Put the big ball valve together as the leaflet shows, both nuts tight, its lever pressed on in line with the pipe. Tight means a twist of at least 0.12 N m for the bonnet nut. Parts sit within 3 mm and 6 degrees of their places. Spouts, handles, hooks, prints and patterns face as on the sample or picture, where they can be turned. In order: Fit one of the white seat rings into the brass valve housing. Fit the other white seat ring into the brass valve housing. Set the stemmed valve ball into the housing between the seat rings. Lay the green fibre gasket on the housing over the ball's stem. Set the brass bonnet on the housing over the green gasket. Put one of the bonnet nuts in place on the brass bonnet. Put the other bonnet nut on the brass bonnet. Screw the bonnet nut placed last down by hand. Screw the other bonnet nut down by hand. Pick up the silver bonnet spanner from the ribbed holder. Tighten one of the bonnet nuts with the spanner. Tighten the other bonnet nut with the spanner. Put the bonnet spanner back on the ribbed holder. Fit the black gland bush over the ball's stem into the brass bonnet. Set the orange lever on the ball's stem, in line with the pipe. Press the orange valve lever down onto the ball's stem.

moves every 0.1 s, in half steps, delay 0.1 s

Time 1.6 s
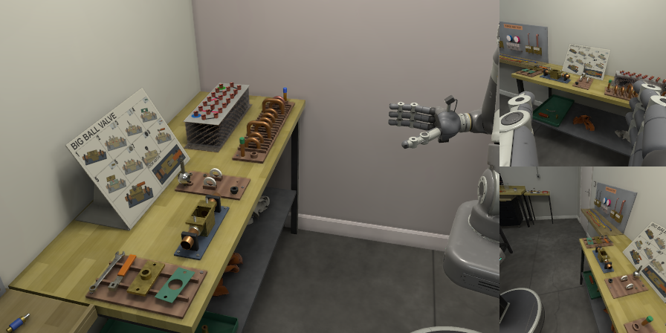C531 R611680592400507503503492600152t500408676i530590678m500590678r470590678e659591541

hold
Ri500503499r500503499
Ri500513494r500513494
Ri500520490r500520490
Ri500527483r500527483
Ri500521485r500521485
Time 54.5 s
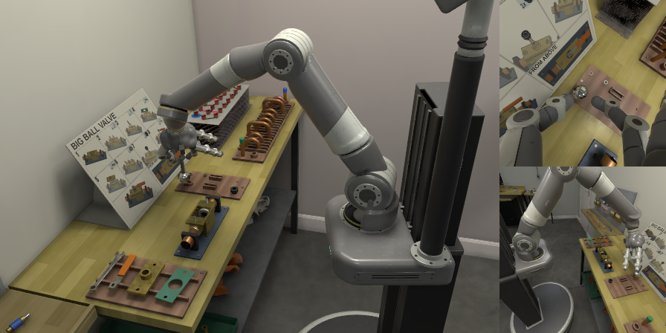C531 R432702598492586550596493527028t500473675i530625657m500524678r470625657e515594527

R497532518
R496524514
R499516510
R500508504
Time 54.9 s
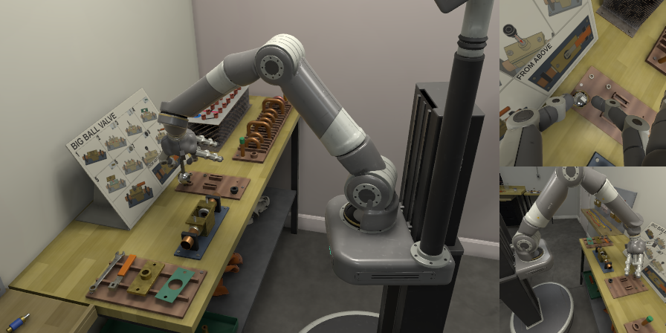C531 R431710603493587550596493527028t500473675i530625657m500524678r470625657e511598530

hold
hold
R500500500
Rt500503500m500496500
Rt500504500m500495500
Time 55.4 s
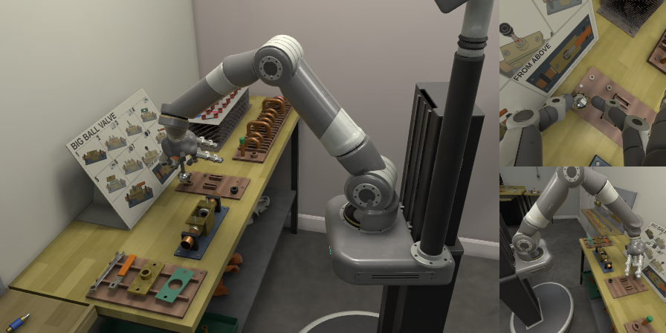C531 R431711603492586550596493527028t500473675i530625657m500524678r470625657e511599531

Rt500504500
Rt500504500m500495500
Rt500504500m500495500
Rt500504500m500495500
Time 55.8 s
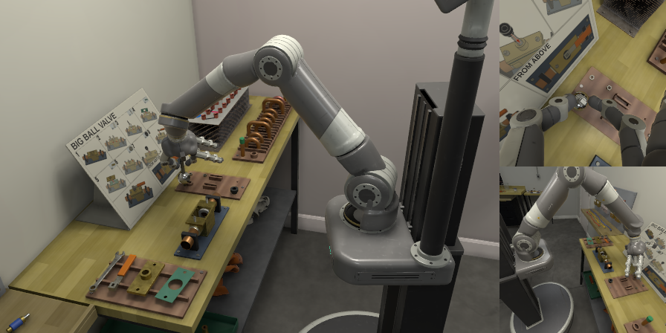C531 R431711603492586550596493527017t500478675i530625657m500518678r470625657e511599531

Rt500504500m500495500
Rt500504500m500495500
Rt500499500m500499500
Rt500507497i500498502m500487494r500497503
Rt500516493i500495505m500475487r500493506
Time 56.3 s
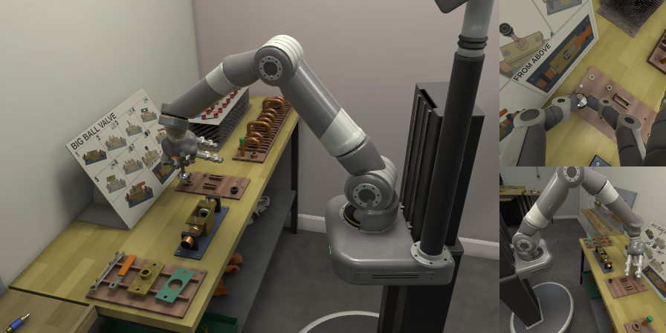C531 R431711603492586550596493527010t500481676i530625657m500514679r470625657e511599531

Rt500523489i500491507m500467481r500493506
R500498500i500492507r500492506
R500488500i500492506r500492506
R500472500i500492506r500492506
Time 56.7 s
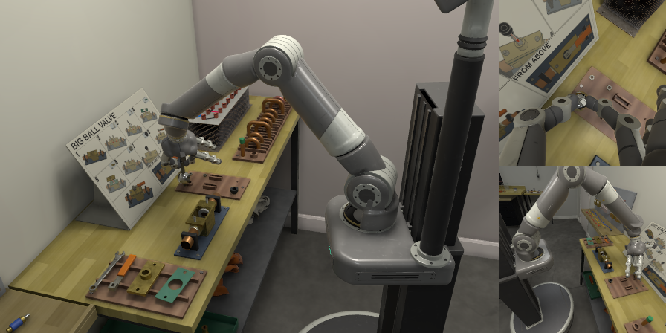C531 R431711603492586550596493527006t500482675i530617664m500512677r470617663e511599531

R501448497i500492505r500492505
R504430491500494500500i500492505r500492505
R515436462500470500500i500494504r500493504
R530454432500448500500i500494504r500493504
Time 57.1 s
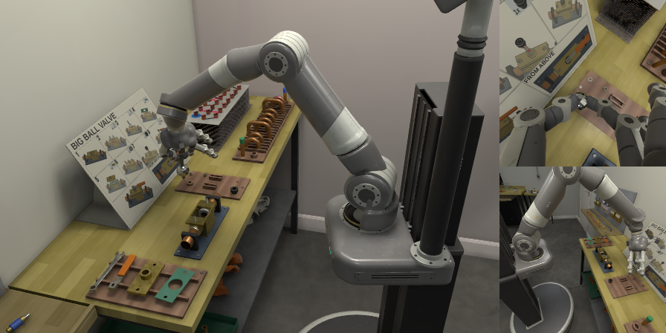C531 R431701603491586550595493529006t500483675i530607670m500512677r470607671e515595529

R537470416500436500500
R537482412500432500500i500499500r500496502
R533488421498436501500
R530490428497444499500i500500499r500497501
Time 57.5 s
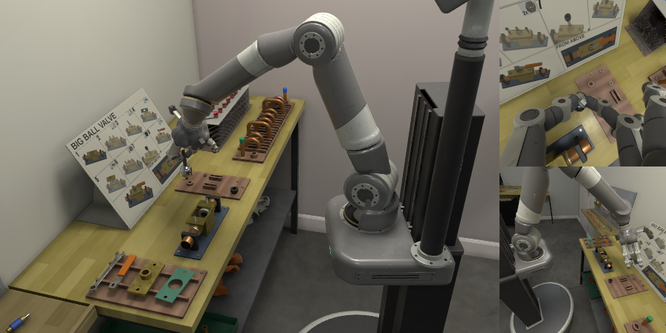C531 R437694585470586541572492569006t500483675i530601674m500512677r470600674e536583523

R526492437499450498500i500497501r500497501
R521494444500456500500i500495502r500497501
R521494451497460499500i500494502r500497501
R520494454497462499500
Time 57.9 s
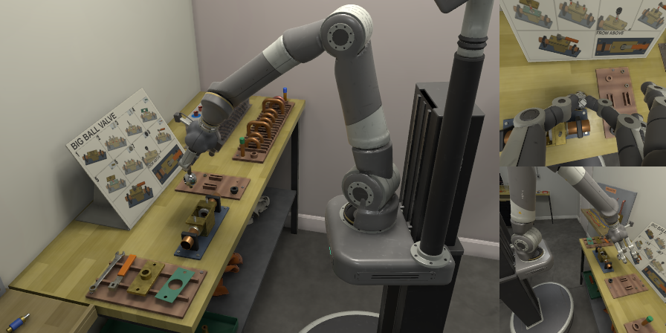C531 R443692570457586527540492591006t500483675i530599674m500512677r470596676e549579519

R517494453497462499500
R517492453497462499500
R519494452497462499500
R518494451497460499500
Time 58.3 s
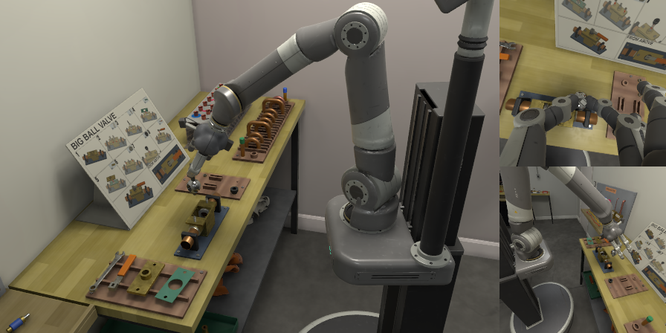C531 R447691559451586513512492599006t500483675i530595676m500512677r470594676e556578515

R519496448498456501500
R520498442498452501500
R517502453499462498500
R510510473499478498500
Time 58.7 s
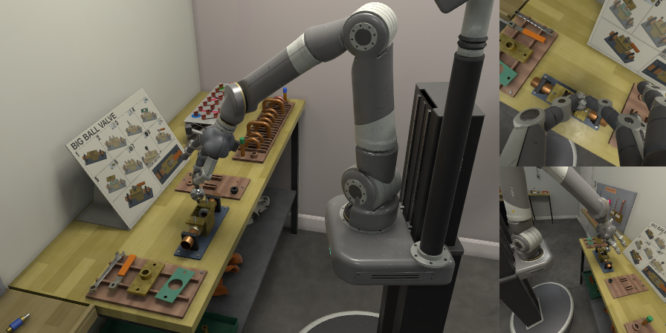C531 R451690547449586496479492598006t500483675i530595676m500512677r470594676e560577511

R505510488497490499500
R501504497498496501500
hold
hold
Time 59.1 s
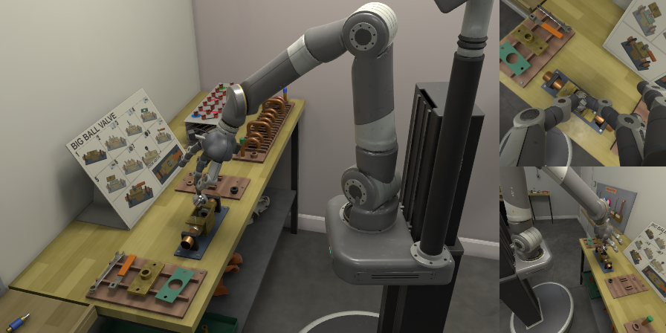C531 R452692543450586490469493595006t500483675i530595676m500512677r470594676e559577511

R499508503500496500500
R500520504502494499500
R500530504502496499500
R500534500
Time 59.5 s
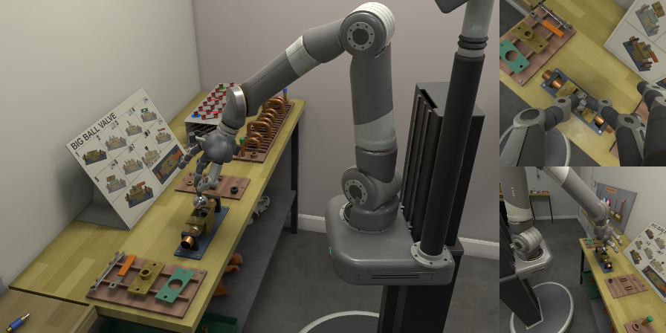C531 R452694544451586489467492594006t500483675i530595676m500512677r470594676e558577513

R500534500
R500534500
R502528499
R502524499
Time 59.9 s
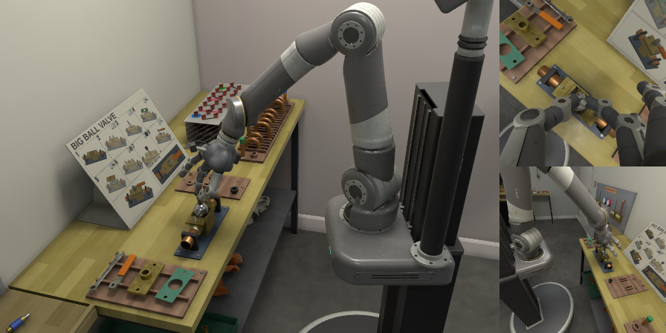C531 R452702544451587489466492594006t500483675i530595676m500512677r470594676e554578518

R501522502
R501522502
R500518500
R500512500501500502500
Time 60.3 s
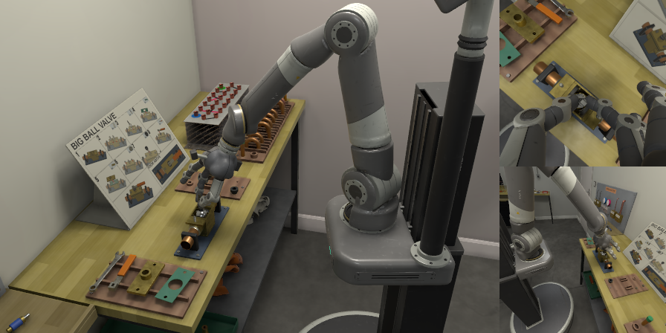C531 R452708544451587489466492594006t500483675i530595676m500512677r470594676e551579521

R502506499
hold
hold
hold
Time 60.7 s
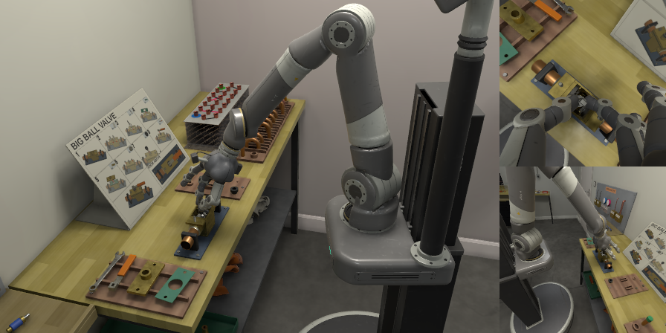C531 R452709544450586490466492594006t500483675i530595676m500512677r470594676e550580522

R500498500t500511496m500483493
R500496500t500501500m500499500
Rt500498500m500501500
Rt500497499m500502499
Rt500497499m500503499
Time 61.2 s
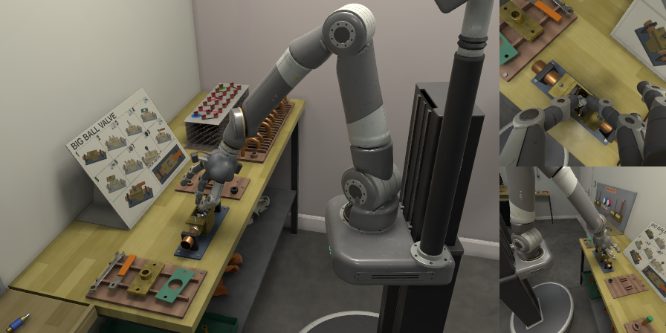C531 R452709544451586490466492594010t500480675i530595676m500514678r470594676e550579522

R500498500t500492500i500509496m500510500r500509496
R500490500t500483501i500519490m500518501r500517491
R500478500t500477501i500517490m500524501r500517490
R500458500t500473501i500515490m500527501r500516489
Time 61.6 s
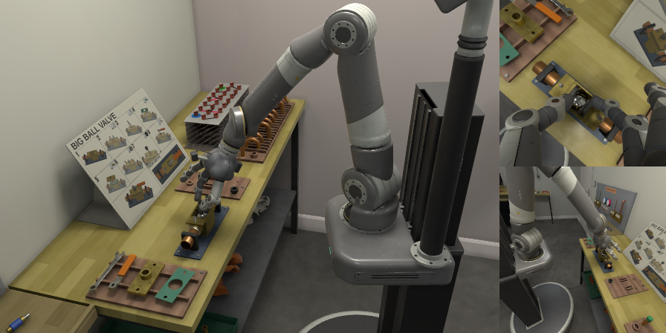C531 R452707544450586490466492594035t500469675i530608669m500527678r470606671e551579521

R501442497t500471500i500512491m500527500r500514490
R498436480499506498500t500471500m500528500r500510492
R496442461499516498500t500470499i500507495m500527499r500506495
R496472445499522498500t500481500m500520499r500503497
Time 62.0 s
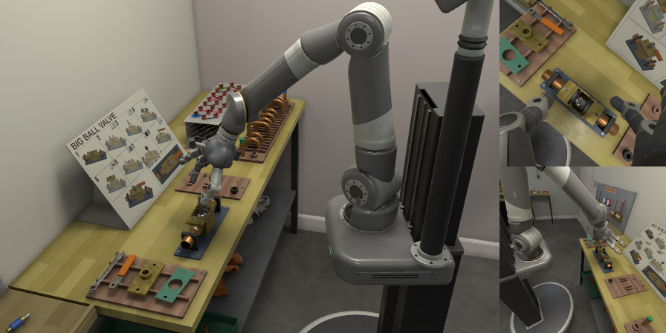C531 R452695541450586491470492595102t500436676i530621660m500562679r470622659e557578514

R494502437496524498500t500488499
R493518435496524498500
R493518444499522498500
R496516449499518498500t500499500
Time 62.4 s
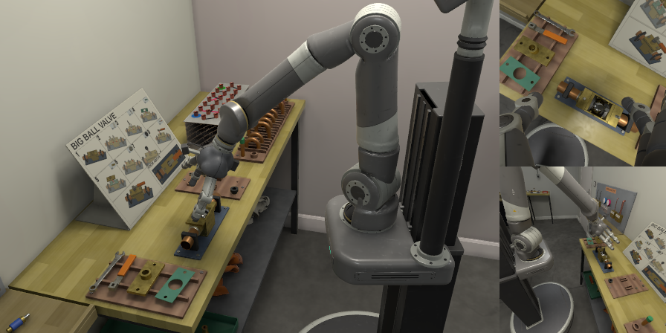C531 R450695528451587499487494599132t500421676i530625657m500577678r470624657e562577507

R495514455497518499500
R496516456497518499500
R496516456498516497500
R496514456498516497500
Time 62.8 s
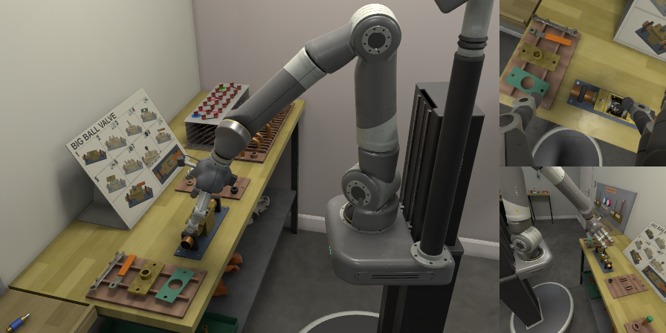C531 R450699518452588505500495600133t500420676i530625657m500577678r470624657e560577506

R494514457497516499500
R497514458497516499500
R496514456499518498500
R493516451499520498500
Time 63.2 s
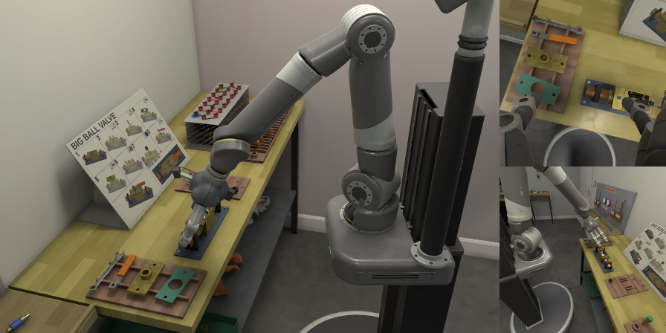C531 R449702508455589509513496599133t500420676i530625657m500577678r470624657e557577508

R492518447497522499500
R493520444497522499500
R492524431499528498500
R491530415498532497500
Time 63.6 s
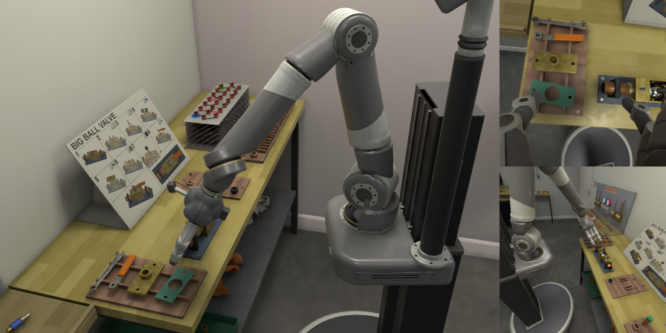C531 R447706496458589516529497596133t500421676i530625657m500577678r470624657e548579510

R491524432497526499500
R497514463497516499500
R500508479497508499500
R499510482499506498500e486506480
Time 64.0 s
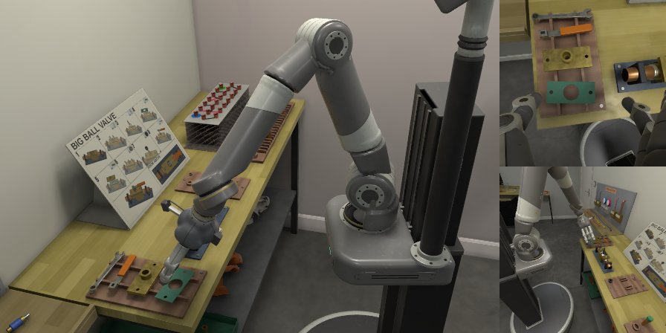C531 R446710483462590521545498589133t500421676i530625657m500577678r470624657e534583510

R496510481500506500500e493502467
R500508479500506500500e498502460
R499508482499508498500e500502456
R498510480499508498500e501504453
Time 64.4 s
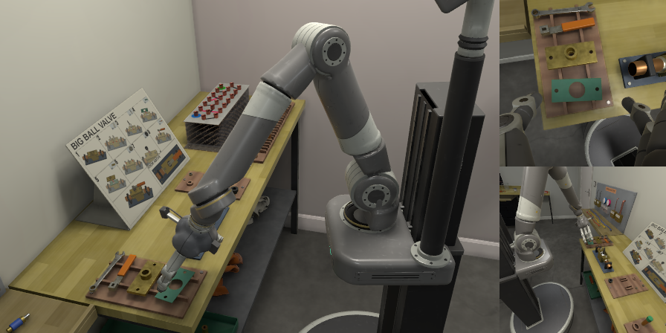C531 R445713479464590523550498587133t500421676i530625657m500577678r470624657e532584503

R497516483500506500500e501506453
R498516489500504500500e500506461
R499508494e500502477
hold
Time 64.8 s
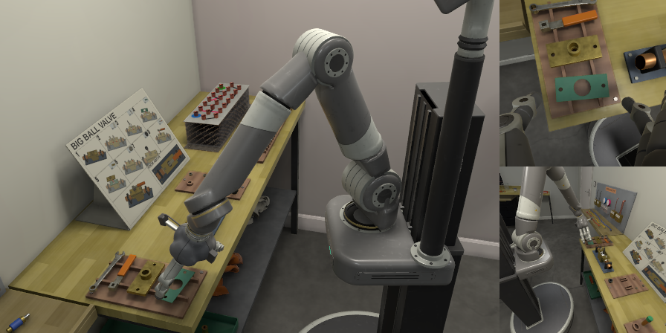C531 R444716476466591524554498584133t500421676i530625657m500577678r470624657e532585494

hold
R498508504
R492518507e495506482
R487530510499502503500e491512464
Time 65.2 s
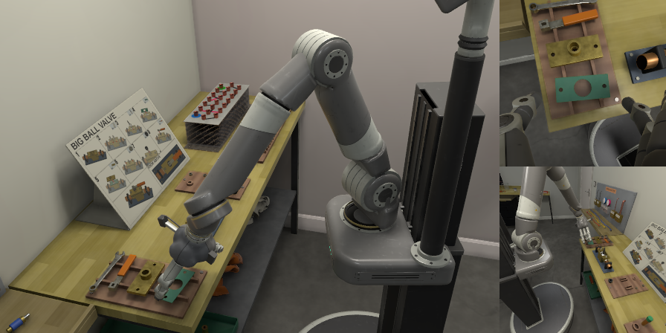C531 R444717477466591524554498584133t500421676i530625657m500577678r470624657e531585492

R483538510e485516458
R484538512e481516463
R485532511e483516471
R491524508e487512477
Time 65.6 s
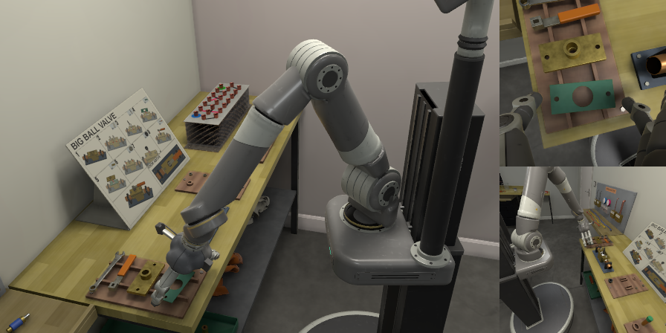C531 R440725479465590524554499584133t500421676i530625657m500577678r470624657e528588484

R494518506e491508484
hold
hold
hold
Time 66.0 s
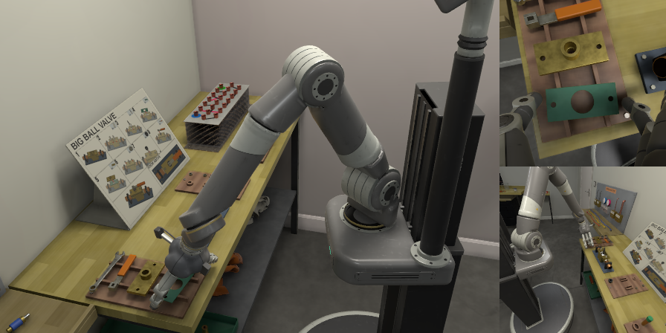C531 R439728480465590524554499584133t500421676i530625657m500577678r470624657e525590481

hold
Rt500505500m500495500
Rt500506500
Rm500495500
Rm500495500
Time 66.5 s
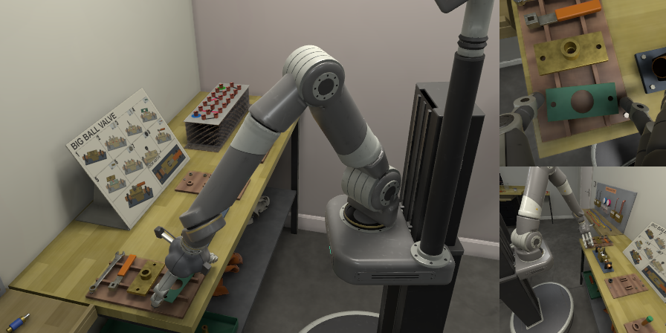C531 R439728480465590524554499584124t500425676i530625657m500573678r470624657e525590481

hold
Rt500502500m500497500
Rt500503500
Rt500503500
Rt500501501i500499501m500494501r500499501
Rt500502501i500495504m500491501r500495505
R500498500i500492507r500493506
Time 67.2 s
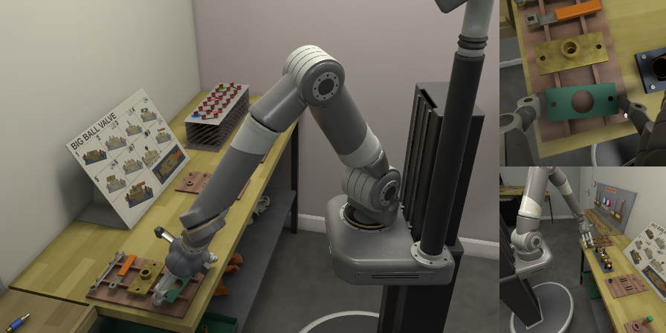C531 R439728480465590524554499584117t500428676i530625657m500568678r470624657e525590481

R500488500t500505500i500493506m500492500r500492506
R500474500t500506500i500492506m500493500r500492506e517490506
R501452502t500505500i500496503m500495500r500492506e532482512
R503434505t500503500m500496500r500492505
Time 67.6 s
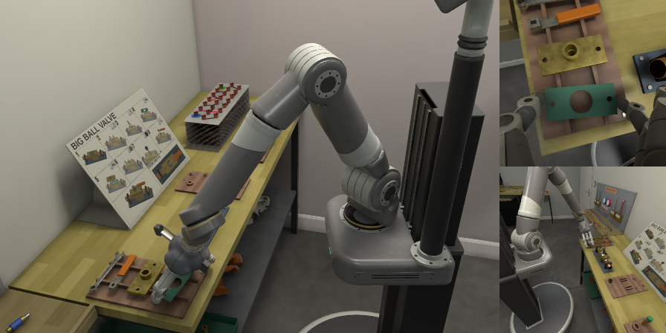C531 R439725480465590524554499584115t500427676i530616665m500566678r470615664e527589482

R511430531500498500500i500499500m500497500r500497502
R521440561500496500500t500502500i500501499r500502498
R529454583500496500500r500506496
R531466590501496497500t500501501i500503497m500497501r500507495
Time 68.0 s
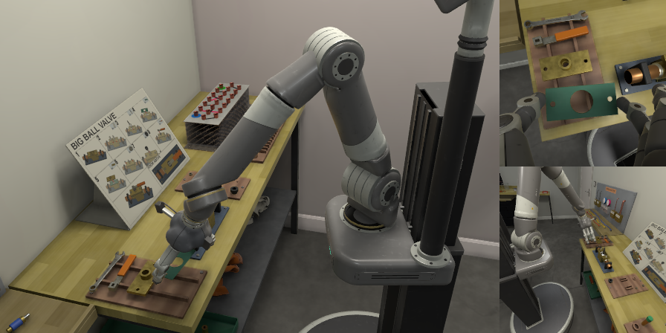C531 R442711487464590523553499585116t500428676i530613666m500567678r470610668e538583491

R532472592501494497500i500504497r500506496
R532474592500494500500t500501500i500504497r500505497
R535474593500494500500i500504497m500498500r500504497
R534474591502496499500t500502500
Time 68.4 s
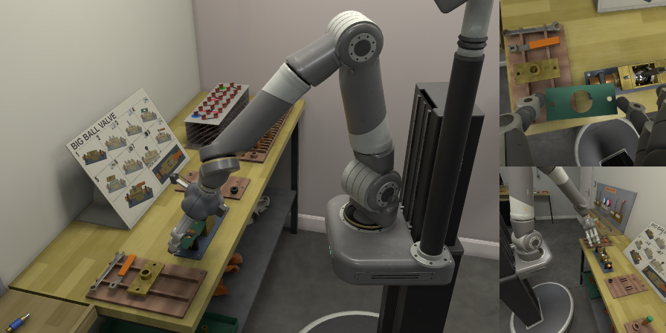C531 R449704507463590521549499587117t500427676i530618663m500567678r470618663e550578502

R532474592502496499500t500503500i500501499m500497500
R532474592502494499500t500502500r500499500
R531478586m500498500r500499500
R527486575502496499500
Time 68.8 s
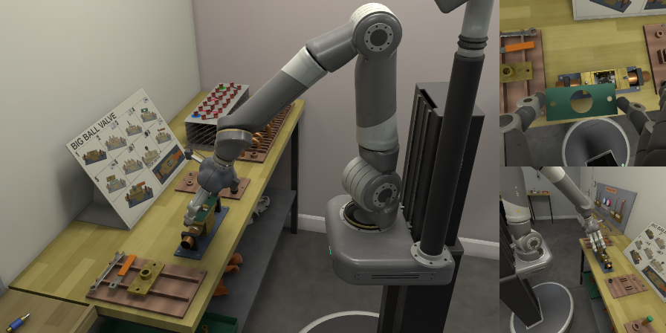C531 R457698527462590520545499590116t500427676i530619661m500567678r470619662e563577510

R517498550r500502499
R509506527i500501499
R502506511
R499502503i500502499r500501500
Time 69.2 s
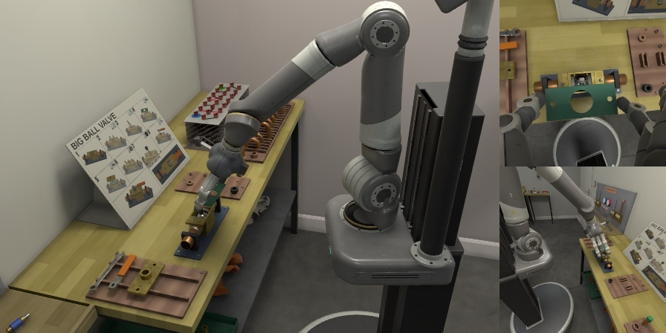C531 R462697539462591519543498590117t500427676i530619661m500567678r470620661e567577512

hold
R500500500r500501499
R498502501i500501499r500502498
R490504503
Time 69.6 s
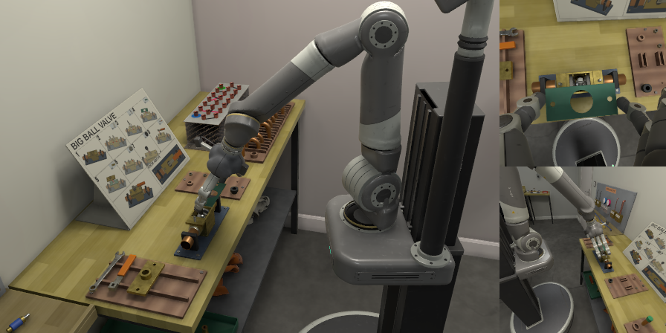C531 R462698540462590520543498590117t500427676i530622660m500567678r470620661e566577512

R479504507500498500500
R468508512
R461512513498500501500
R468516512
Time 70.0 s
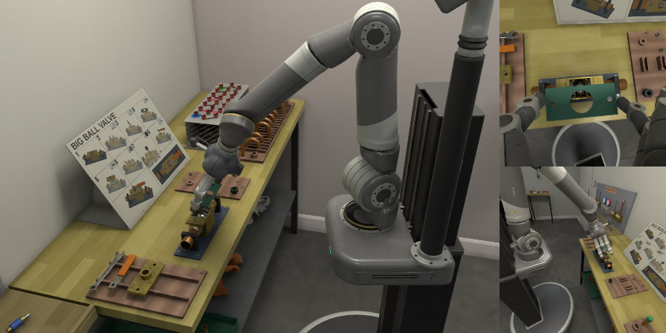C531 R457699541462591520542498591117t500427676i530621661m500567678r470620661e561577510

R482520508
R493524504500498500500
R498526501
R500532500
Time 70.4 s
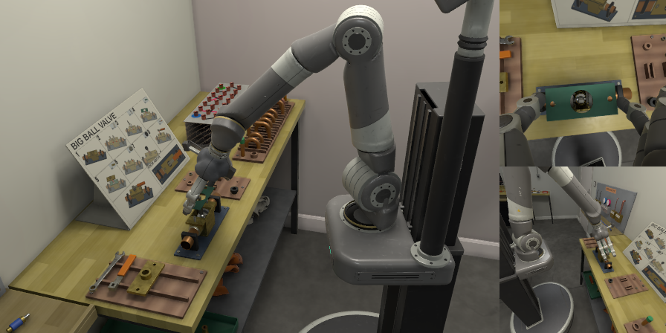C531 R452703543462591519542499591117t500427676i530621661m500567678r470620661e552578508

R502536499
R500528500
R500520500
R500518500
